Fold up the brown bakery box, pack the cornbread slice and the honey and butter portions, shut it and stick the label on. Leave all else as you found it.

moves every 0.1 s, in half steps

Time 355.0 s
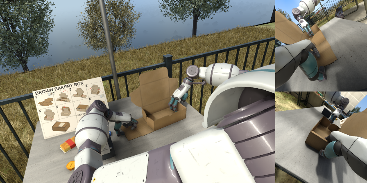C530 R556676491499600499409498458009t522568649i529595654m506599654e668614442 L468680448512599506410513459025t524474634i525411635m508446593e450626329

L509492506
L510484507
Rt500504498 L509478506t499495498
L511470506500500497500t499494498e493488501
Ri500499500 L514464508501500493500
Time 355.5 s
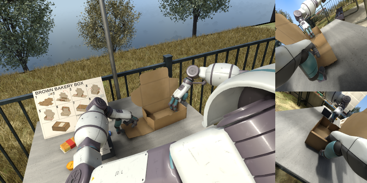C530 R556676491499600499409499458009t522568649i530594654m506599654e668614442 L469674449513599506410514459026t524475635i525411635m508446593e449625329

L518462510503500491500t500493497
L523468511504502490500
Ri500500501 L527468512504502490500t500492497
L531472514503500489500
L534478517503500491500
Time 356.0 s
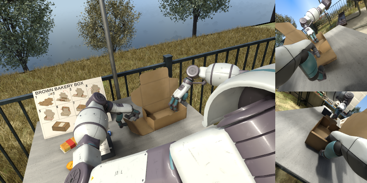C530 R556676491499600500409499458009t522567649i529593654m506599654e668613442 L474665451520597509411522459023t523472631i525411635m508446593e449624329

L533482515t501494500
Rt500505498 L507484504501502493500
L477490492501500490500t501497501
L455508484503500491500t501502501
L455530481503500494500t500505501
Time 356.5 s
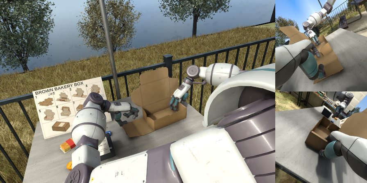C530 R556676491499600499409498458009t522568649i529594654m506599654e668613442 L471663450525596511412528461019t524468632i525411635m508446593e449624328

L463548483t500505501
L473556490e504508493
L487562496e507510499
L496560499500500500500
L499540501
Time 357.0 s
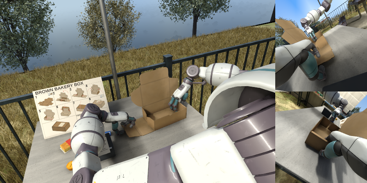C530 R556676491499600499409498458009t522568649i529594654m506599654e668613442 L467677447527596512413529461023t524472633i525411635m508446593e450627327

L497516503
hold
hold
L514506508499500501500
L531508517497500503500
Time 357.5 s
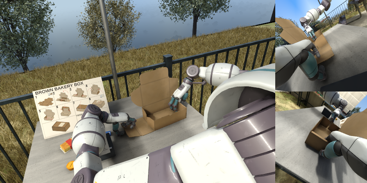C530 R556676491499600499409499458009t522568649i529594654m506599654e668613442 L469678448526596511413528460023t524472633i525411635m508446593e451628327

Rt500505498 L544510521499500504500
L543504519499500504500
L533480515500500500500
L526448514501500496500
L519430513503500491500
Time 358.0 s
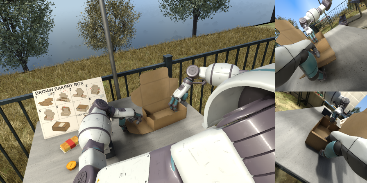C530 R556676491499600499409498458009t522568649i529594654m506599654e668613442 L478671452526596511413528460023t524472633i525411635m508446593e453629330

L521430512504500487500e492490503
L526434514505500486500e496494504
Rt500506497 L531438517507500484500e501498507
L538440521507500484500
L546448522505500486500
